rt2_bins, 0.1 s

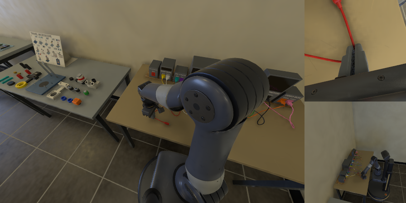R 314 270 28, -3 -16 -99, -98 18 0, 3. Base. Camera 11 177 593, 58 19 -79, 31 -95 0

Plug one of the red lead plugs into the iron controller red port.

0 132 128 125 128 128 128 255 128 128 128
